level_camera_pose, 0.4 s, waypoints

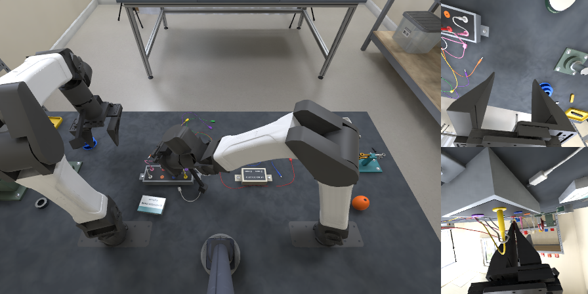R -179 587 339, -78 54 31, -36 2 -93, 4. L -360 522 385, 5 100 0, -100 5 -4, 75. Head 0 54. Camera 635, 0 81 58, 100 0 0
R455647335422554531464502407004 L410630346505600500400505496075 E500500

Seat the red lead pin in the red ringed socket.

R455648335421553532464502407000
